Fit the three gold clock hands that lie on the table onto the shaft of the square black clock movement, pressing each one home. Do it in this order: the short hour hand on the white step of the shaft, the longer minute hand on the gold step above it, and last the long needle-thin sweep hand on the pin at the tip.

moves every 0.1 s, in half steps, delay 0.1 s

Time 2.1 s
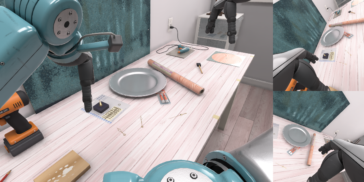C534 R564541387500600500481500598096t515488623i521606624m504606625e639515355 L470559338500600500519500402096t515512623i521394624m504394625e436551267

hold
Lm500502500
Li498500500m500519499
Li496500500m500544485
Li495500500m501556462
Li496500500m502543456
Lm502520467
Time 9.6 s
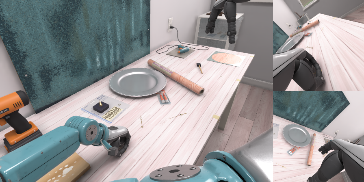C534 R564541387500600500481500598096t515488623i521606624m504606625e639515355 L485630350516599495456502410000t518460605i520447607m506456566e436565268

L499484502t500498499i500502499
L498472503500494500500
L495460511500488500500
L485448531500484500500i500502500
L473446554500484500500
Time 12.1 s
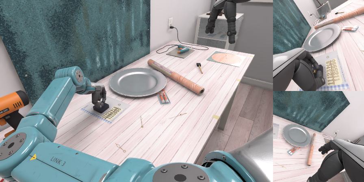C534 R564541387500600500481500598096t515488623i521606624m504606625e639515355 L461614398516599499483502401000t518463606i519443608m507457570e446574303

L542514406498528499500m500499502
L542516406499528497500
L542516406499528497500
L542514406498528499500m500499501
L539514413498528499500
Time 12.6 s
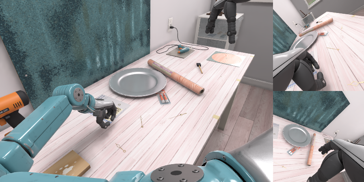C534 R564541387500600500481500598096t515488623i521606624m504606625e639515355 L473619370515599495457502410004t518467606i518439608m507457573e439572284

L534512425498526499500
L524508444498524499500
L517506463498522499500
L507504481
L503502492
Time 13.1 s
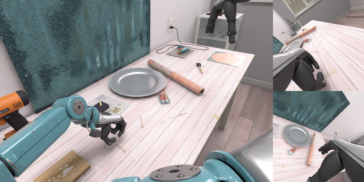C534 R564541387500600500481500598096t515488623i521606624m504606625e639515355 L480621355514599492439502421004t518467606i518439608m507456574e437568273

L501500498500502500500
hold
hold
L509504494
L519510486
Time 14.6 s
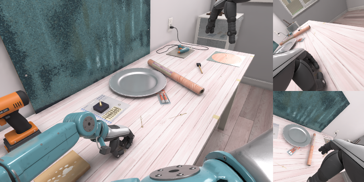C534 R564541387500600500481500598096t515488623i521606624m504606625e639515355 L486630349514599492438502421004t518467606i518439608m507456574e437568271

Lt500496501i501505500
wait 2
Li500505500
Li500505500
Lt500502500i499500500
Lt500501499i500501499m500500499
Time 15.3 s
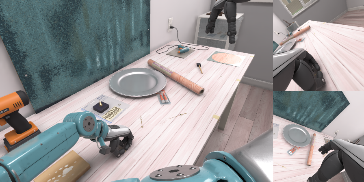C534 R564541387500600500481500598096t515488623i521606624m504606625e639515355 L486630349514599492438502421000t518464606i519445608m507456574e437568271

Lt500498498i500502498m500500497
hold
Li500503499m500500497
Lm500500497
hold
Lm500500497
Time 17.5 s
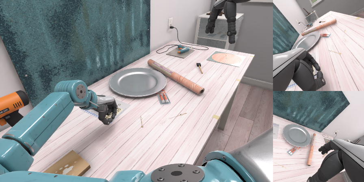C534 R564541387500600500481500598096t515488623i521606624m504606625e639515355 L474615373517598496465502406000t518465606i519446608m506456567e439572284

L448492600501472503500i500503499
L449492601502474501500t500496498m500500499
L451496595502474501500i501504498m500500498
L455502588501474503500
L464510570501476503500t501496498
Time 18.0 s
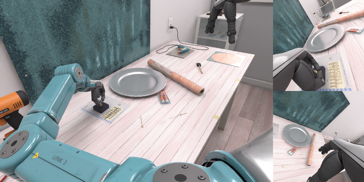C534 R564541387500600500481500598096t515488623i521606624m504606625e639515355 L459612402518598500491502400000t517464606i519446608m506456566e447574305

L475520546503478502500m500499499
L485522524503484502500
L495514508501492503500t500496498i500503498
Lt500497499i500502499m500500501
Lm500501502
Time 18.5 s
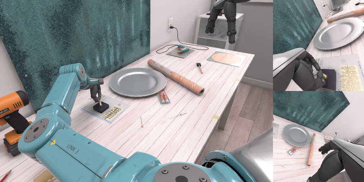C534 R564541387500600500481500598096t515488623i521606624m504606625e639515355 L455616410517599503505502400000t518464606i519446608m506455565e453574314

hold
Lm500501502
L500504500
L500506500
L500510500
L500510500
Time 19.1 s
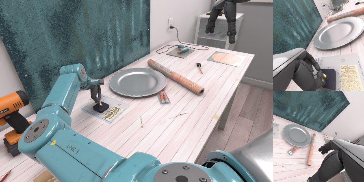C534 R564541387500600500481500598096t515488623i521606624m504606625e639515355 L455616410516599503505502400000t518464607i519446608m506457567e453574313

L500510500
L500508500
L500508500
L500510500
L500510500
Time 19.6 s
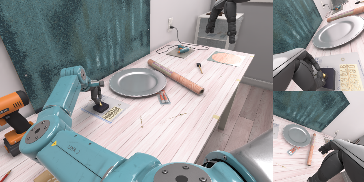C534 R564541387500600500481500598096t515488623i521606624m504606625e639515355 L455618410516599503505502400000t518464606i519445608m506457567e453575313

L500508500
hold
Li500503499
hold
Lt500497499m500499499
L499506502m500499498
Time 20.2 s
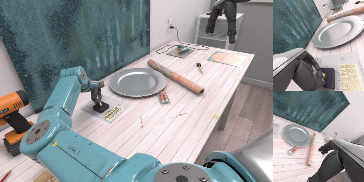C534 R564541387500600500481500598096t515488623i521606624m504606625e639515355 L455619410516599503505503400000t518464606i519446608m506457567e453575313

L500504504
L500502504m500500498
L500502500i501503498
L500502496
L500504493
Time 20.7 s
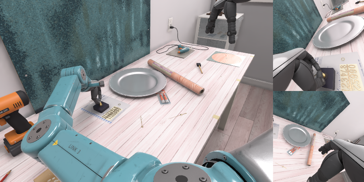C534 R564541387500600500481500598096t515488623i521606624m504606625e639515355 L455619411516599503505502400000t518463606i519447608m507456565e454575314

hold
L500502500
hold
L501504503
L499504502
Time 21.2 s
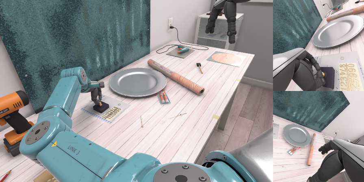C534 R564541387500600500481500598096t515488623i521606624m504606625e639515355 L455619410516599503505502400000t518463606i519447608m507456565e453576313

hold
hold
Lt501498499i500502499
L500504500t500499500i500501500
Lt500501500i500499500
Lt500502500i500498500
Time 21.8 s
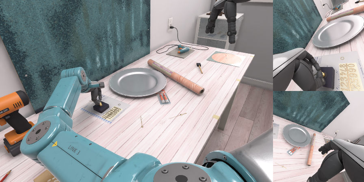C534 R564541387500600500481500598096t515488623i521606624m504606625e639515355 L455619410516599503505502400000t518464606i519447608m507456565e454576313

hold
hold
hold
hold
Lt500497501i500502501m500501510
Lt500495500i500504500
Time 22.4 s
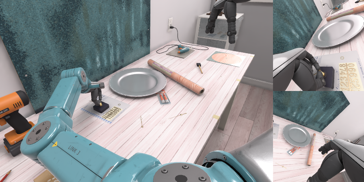C534 R564541387500600500481500598096t515488623i521606624m504606625e639515355 L455620410516599503505502400000t517465606i519445607m507456565e454576313

Lt500500501i499500500
Lt500498498i500502498m500499502
Lt501497498m500500498
Lt501496498i501504498m500500497
Lm500500497
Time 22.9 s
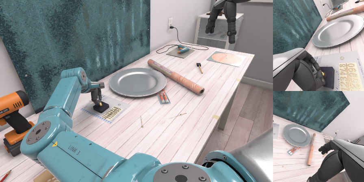C534 R564541387500600500481500598096t515488623i521606624m504606625e639515355 L455620410516599503505502400000t517464606i519446607m507457573e454576313

L500504500m500500497
L500506500i500503499
L498508499i500502499m500500498
L498512499
L499516497
L499518497
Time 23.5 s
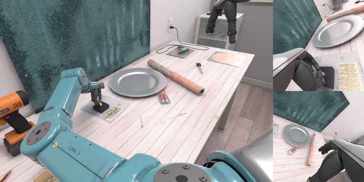C534 R565541387500600500481500598096t515488623i521606624m504606625e639515355 L455620410516599503505503400000t518464606i519446607m507457569e454576313

hold
L499518497
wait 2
L498508499t500497499m500499499
L500500500
L500496500m500500498
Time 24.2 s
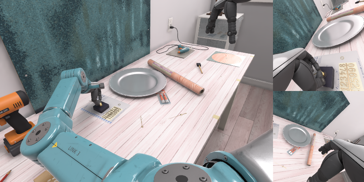C534 R565541387500600500481500598096t515488623i521606624m504606625e639515355 L455620410516599503505503400000t518463605i519446606m507456569e453576313

L500494500m500500498
Li500501500
hold
Li500502500
hold
hold
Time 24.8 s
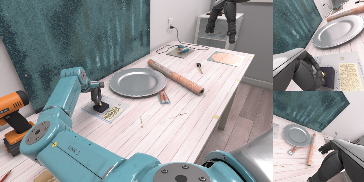C534 R564541387500600500481500598096t515488623i521606624m504606625e639515355 L455619410516599503505502400000t518463605i519447607m507456566e453576313

L500494500
L500490500
L500486500
L500488500
hold
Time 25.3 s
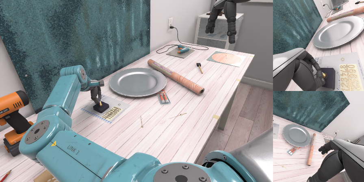C534 R564541387500600500481500598096t515488623i521606624m504606625e639515355 L455618410516599503505502400000t518463605i519447608m507456566e453575313

L500502500
L500506500e497496498
L500510500
L499508502
L500508500
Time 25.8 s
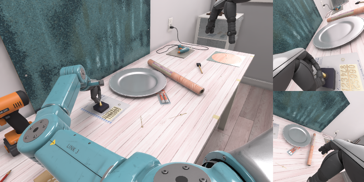C534 R564541387500600500481500598096t515488623i521606624m504606625e639515355 L455617410516599503505502400000t518463605i519447608m507456566e453574313

L500508500i501503498
L500506500
L502506501
L500506500
L500504500
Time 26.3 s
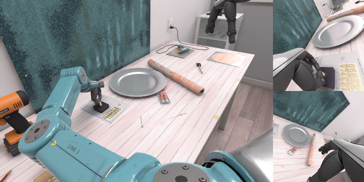C534 R564541387500600500481500598096t515488623i521606624m504606625e639515355 L455619410516599503505502400000t518463606i519447607m507456566e453575313

hold
hold
L500502500t500498500i500501500
Lt501500500i500501500
L500504500t500501500i500499500
L500504500t500499500i500501500m499501508
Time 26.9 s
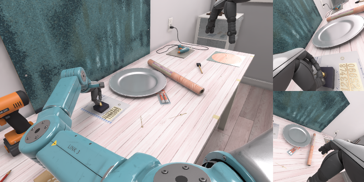C534 R564541387500600500481500598096t515488623i521606624m504606625e639515355 L455619410516599503505502400000t518463606i519447607m507456566e453575313

Lt500496499i500503499m499501506
Lm500500504
Lm500499499
Lm500499498
L498506499
L498510499
L498514499
L499518497
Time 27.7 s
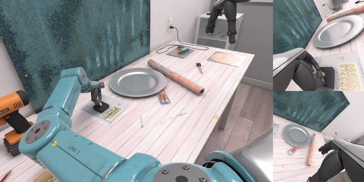C534 R565541387500600500481500598096t515488623i521606624m504606625e639515355 L455619410516599503505503400000t517463606i519447608m506456570e453575313

L498522496
L498526496
L498526496
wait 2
L498528496m500500499
L497530498
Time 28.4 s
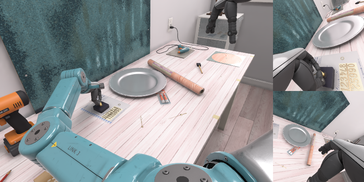C534 R565541386500600500481500598096t515488623i521606624m504606625e639515355 L455620410517599504505504400000t517463605i519447607m506456570e453576313

L496530495
L497530493
hold
L499530494
L498530496
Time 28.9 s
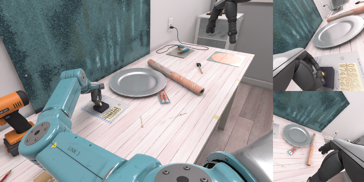C534 R565541386500600500481500598096t515488623i521606624m504606625e639515355 L455620410517599505505504400000t517463605i519447606m506456569e453576313

L497530498
hold
L498530496
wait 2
L498522496
L499516497
L498508499
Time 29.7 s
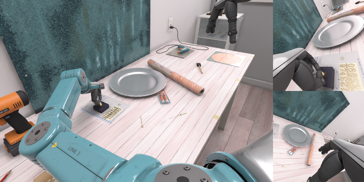C534 R565541386500600500481500598096t515488623i521606624m504606625e639515355 L455620410516599504505504400000t517463605i519447606m506456569e453576313

L500502500m500500499
L500498500m500500498
L500496500
Lt501496498m500500498
Lm500500498
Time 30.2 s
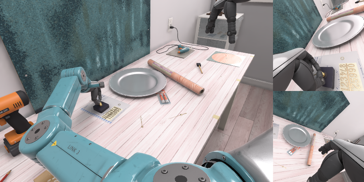C534 R564541387500600500481500598096t515488623i521606624m504606625e639515355 L455619410516599503505502400000t517463606i519447608m506456568e453575313

Lt501497498
hold
Li501503498
L500502500m500500502
L500504500
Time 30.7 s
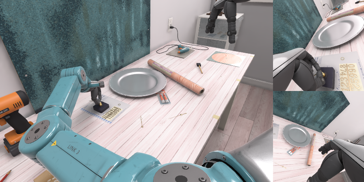C534 R564541387500600500481500598096t515488623i521606624m504606625e639515355 L455619410516599503505502400000t517463606i519447608m506456566e453575313

L500506500t500499500i500501500m500500501
L500506500t500501500i500499500m500500499
hold
Lt500498499i500501499m500500507
L500504500t500496499i500504499m500500506
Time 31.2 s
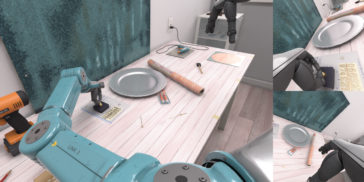C534 R564541387500600500481500598096t515488623i521606624m504606625e639515355 L455620410516599503505502400000t518463606i520447607m506456566e453575313

Lm500500504
Lm500500499
Lt501496498m500500498
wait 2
Lt500498499i500502499
Lt499500500i500500501
Lt500501500i500499500m500500501
Lt500502500i500498500
Lt500503500i499497500
hold
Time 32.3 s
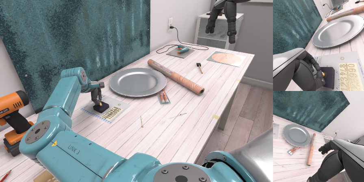C534 R564541387500600500481500598096t515488623i521606624m504606625e639515355 L455619410516599503505502400000t517464606i519447608m507456570e453575313

Li499497501
Lt500500501
Lt500498500
hold
Li500498500
hold
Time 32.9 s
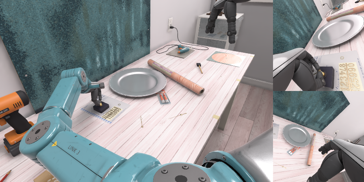C534 R564541387500600500481500598096t515488623i521606624m504606625e639515355 L455620410516599503505502400000t517465607i518444608m507456571e453576313

hold
hold
hold
Li500502500m500500503
Lt500496500i500505500
